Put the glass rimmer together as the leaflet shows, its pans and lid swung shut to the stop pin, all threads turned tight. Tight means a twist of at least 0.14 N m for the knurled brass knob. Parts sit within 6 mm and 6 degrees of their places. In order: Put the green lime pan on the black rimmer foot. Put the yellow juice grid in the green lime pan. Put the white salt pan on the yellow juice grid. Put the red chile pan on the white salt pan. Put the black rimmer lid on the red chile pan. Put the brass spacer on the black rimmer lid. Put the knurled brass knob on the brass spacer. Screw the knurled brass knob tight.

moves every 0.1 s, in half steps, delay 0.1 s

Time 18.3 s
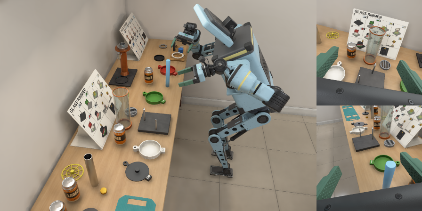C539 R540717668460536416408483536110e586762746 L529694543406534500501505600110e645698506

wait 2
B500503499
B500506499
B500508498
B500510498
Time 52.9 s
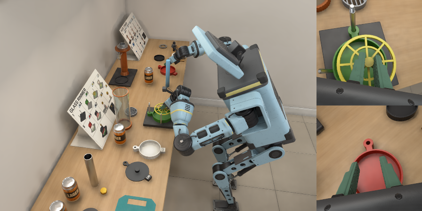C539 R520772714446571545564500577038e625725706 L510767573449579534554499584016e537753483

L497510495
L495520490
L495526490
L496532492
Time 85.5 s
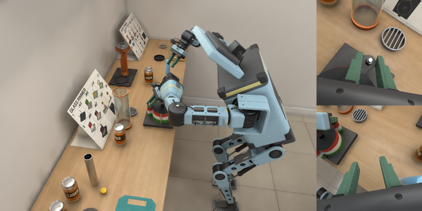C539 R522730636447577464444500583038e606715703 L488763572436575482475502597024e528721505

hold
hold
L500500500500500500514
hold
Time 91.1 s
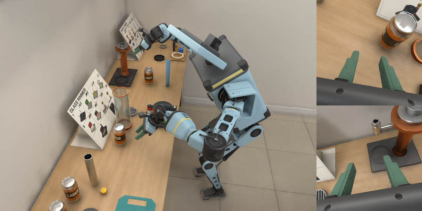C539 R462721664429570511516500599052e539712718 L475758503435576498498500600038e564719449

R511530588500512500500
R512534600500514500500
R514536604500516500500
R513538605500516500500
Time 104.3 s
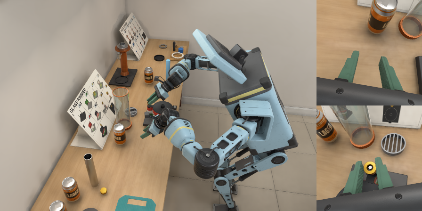C539 R489758573427565480473500596023e559731654 L483758505438576517527500596038e553719427

R500508500
R500504500
hold
hold
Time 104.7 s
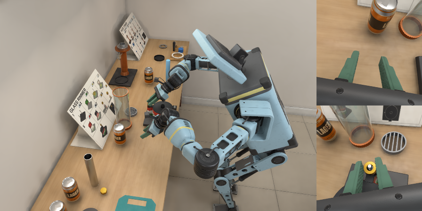C539 R489760573427565480473500596023e559733654 L483758505438576517527500596038e553719427

hold
R500502500
R500504500
R499506502
R499506502
hold
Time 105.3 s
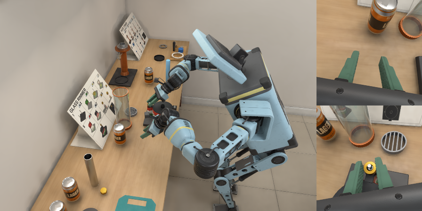C539 R489761573427565480473500596023e559733654 L483758505438576517527500596038e553719427

hold
R500500500501500498513
hold
hold
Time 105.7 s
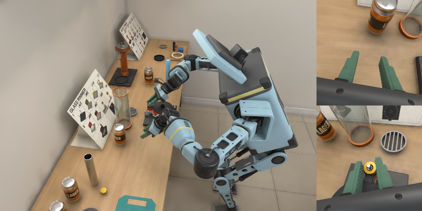C539 R489761573427566480473500596029e559733654 L483758505438576517527500596038e553719427

hold
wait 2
R502490501 L495502490500498500500
R503478503e499482504 L487504478500496500500
R502468513e502474513 L477508459500494503500
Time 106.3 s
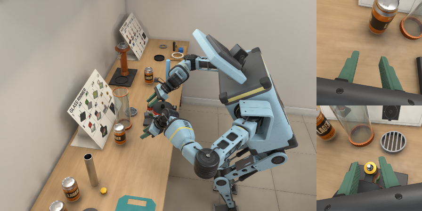C539 R489760573427566480473500596036e559733654 L482758504437576517526501596038e553719427

R506466526500504497500 L467512443500490503505
R511470549500508497500 L460516427500486503500
R513478568500510494500 L453516416500484506508
R518494586501512493500 L450516410500484506500
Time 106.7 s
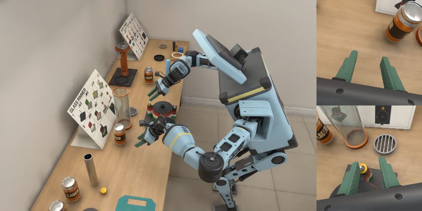C539 R490753581428567483477500597036e561728658 L475761490435575512518501598048e557720423

R522506598501514493500 L449516409500484506506
R523514603501514493500e558492562 L447516408500484506500
R521514605502514491500 L449518409500484506505
R520512603502516491500 L450518408502482504500
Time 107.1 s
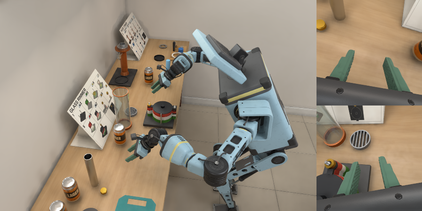C539 R495754602430571490487500599036e571727671 L464765471431572504507501600059e561722420

R521514599499516492500 L450518408502484504500e500502500
R520512588501512493500 L450518410500484506500e499502502
R516508574501510493500 L450516413499484504500e492500506
R511508552501508496500 L458516423499486504500
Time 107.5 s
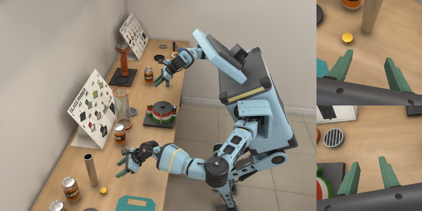C539 R499757622434575498496500600036e584725681 L453768451428570496494500600059e562723419

R507506535500506497500 L463512435499488504500
R504502517 L476510454500490503500
L485506471
L493502486
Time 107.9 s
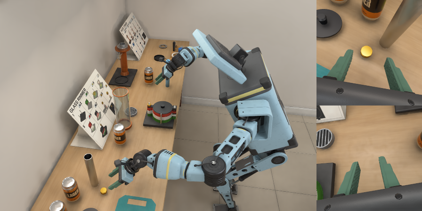C539 R500758628435576500500500600036e589725684 L447771438428568490486500599059e560724421

hold
L500498500
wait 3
L493508499
L484518500500498500488
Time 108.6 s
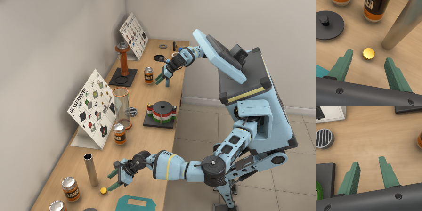C539 R500758628435576500500500600036e589725684 L446771437428568490486500599059e560724421

L476532501
L467542501500500500493
L469546500
L474540499
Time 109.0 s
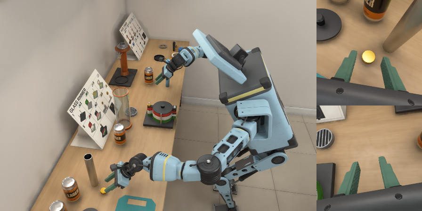C539 R500758628435576500500500600036e589725684 L441777437428568489486500599046e555727426

L484532497
L488526498
L493518499
L497512500
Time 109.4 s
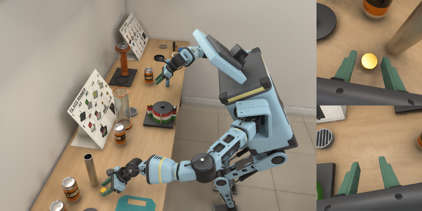C539 R500758628435576500500500600036e589725684 L437785436428568490486500599046e551730430

L498504499
hold
hold
L499500502500500500460
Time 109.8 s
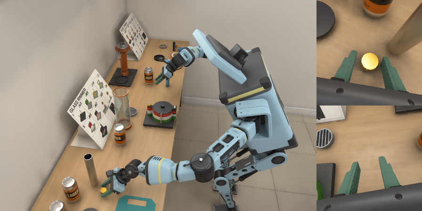C539 R500758628435576500500500600036e589725684 L437786436428568490486500599046e551731431

L500500500500500500460
L500500500500500500461
hold
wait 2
L502490501
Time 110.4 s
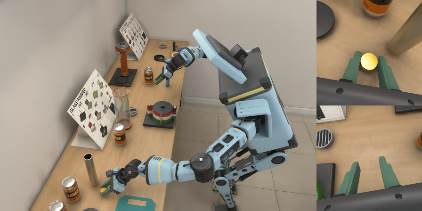C539 R500758628435576500500500600036e589725684 L437786436428568490486500599030e551731431

L503478503
L511464512502502501500
L523460525500504500500
L539460544500506500500
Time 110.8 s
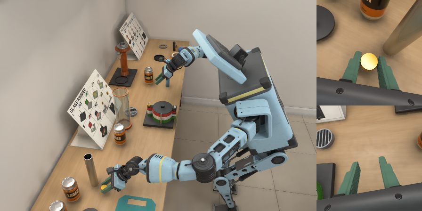C539 R500758628435576500500500600036e589725684 L438781438427568490487500599030e552729429

L553464558500508500500
L562474569500510500500
L569480577500510500500
L569484579500510500500e521490481
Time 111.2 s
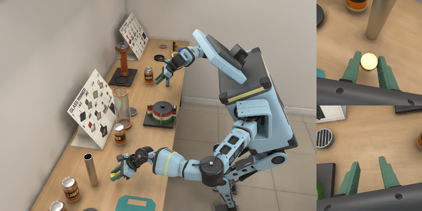C539 R500758628435576500500500600036e589725684 L450774451427568495493500600030e559726423

L566484583501510498500e513486488
L567484585501512498500
L565484584498512499500
L564484586498512499500
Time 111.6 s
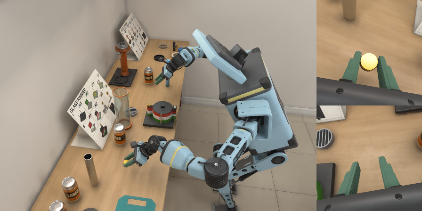C539 R500758628435576500500500600036e589725684 L464770469426568500500500600030e562724419

L560484590501512498500
L557482590501510498500
L554482591500510500500
L550480595500512500500
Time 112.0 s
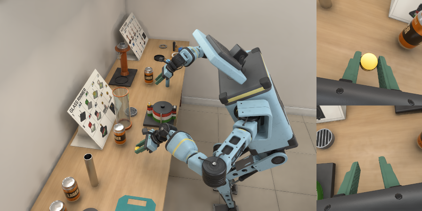C539 R500758628435576500500500600036e589725684 L477766488427568506508500600030e561725421

L548480595500512500500e460494534
L542480596500512500500e454494545
L538480598500512500500
L532480601501512498500
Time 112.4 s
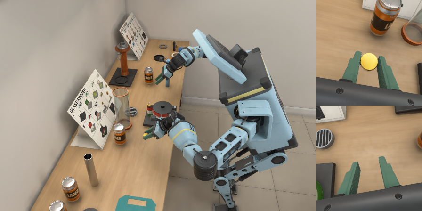C539 R500758628435576500500500600036e589725684 L486762509428568513517500599030e552724428

L528480603500512500500
L525480603500514500500
L521480602500514500500
L517478604500512500500
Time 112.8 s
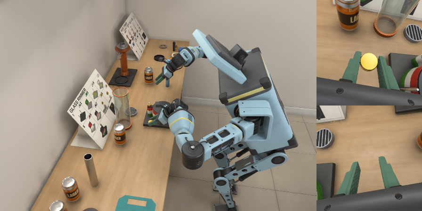C539 R500758628435576500500500600036e589725684 L492757532429568520527500596030e541725442

L514478604500512500500e460484587
L511478604500512500500
L510480603500512500500
L508484593500510500500
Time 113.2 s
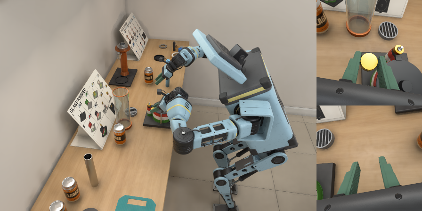C539 R500758628435576500500500600036e589725684 L494753554431568525535500594030e532722461

L506488576502510501500
L504490554502508501500
L501494533
L500498516
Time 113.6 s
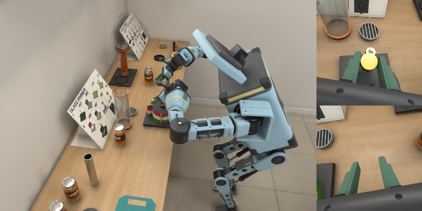C539 R500758628435576500500500600036e589725684 L495751569433568530540500591030e529721475

L500500506
hold
hold
L490502502
L481504507
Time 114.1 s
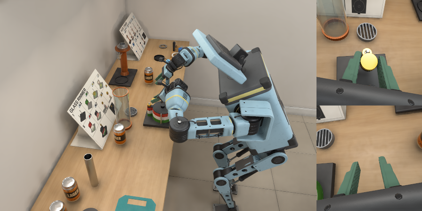C539 R500758628435576500500500600036e589725684 L495751571433568530541500591030e528721478

L471508509
L466510513
L473512511
L486514507
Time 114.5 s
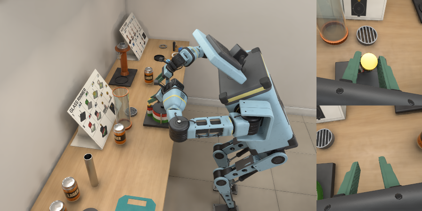C539 R500758628435576500500500600036e589725684 L490752572433568530540500591030e528721479

L496514502
L500514500
L501510498
L501506498
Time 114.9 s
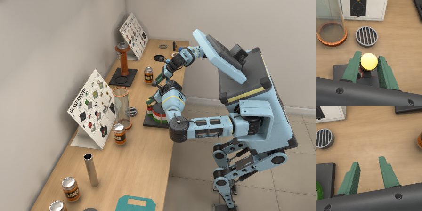C539 R500758628435576500500500600036e589725684 L488755573433568530540500591030e528723480

L501504498
hold
hold
L498500499498500499513
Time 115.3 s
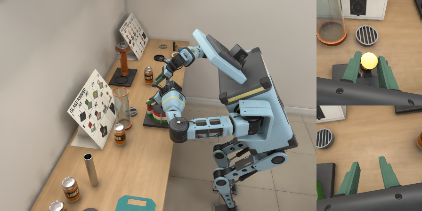C539 R500758628435576500500500600036e589725684 L488756573433568530541500591030e528724480

hold
hold
hold
L502500501500500497500
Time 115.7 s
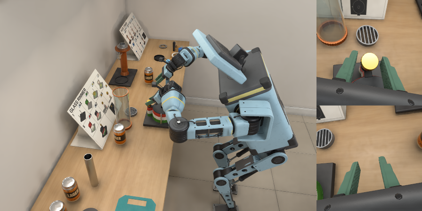C539 R500758628435576500500500600036e589725684 L488756573433568529541500591043e528724480

L502502501498500490500
L500502500491500482500
L498504499486500473500
L500504500485500469500
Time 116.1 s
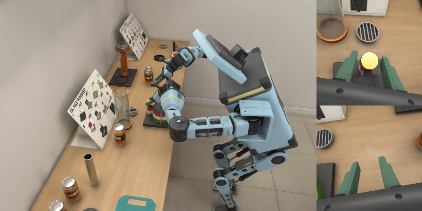C539 R500758628435576500500500600036e589725684 L488757573438574527541500591043e528722481

L503504500486500467500
L503504500484500466500
L501504498484500466500
L503504500486500467500
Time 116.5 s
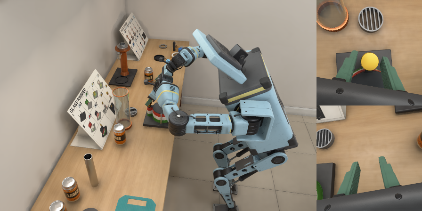C539 R500758628435576500500500600036e589725684 L488758573459589518541500591043e528719488

L503502500485500469500
L503502500483500467500
L503502500483500467500
L501500498488500471500
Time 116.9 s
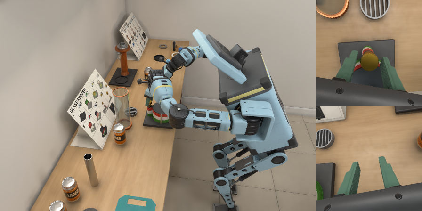C539 R500758628435576500500500600036e589725684 L489758573482598508541500591043e529717499

L501500498490500478500
L501500498493488486500
L501500498497466495500
L500500500500438500500e500496500
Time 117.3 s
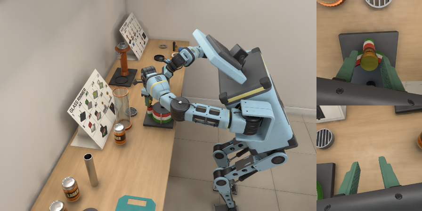C539 R500758628435576500500500600036e589725684 L489758573500600500538500593043e531715509

L500500500500412500500
L500498500500398500500
L500500500501392498500
L500500500501392498500e500504497
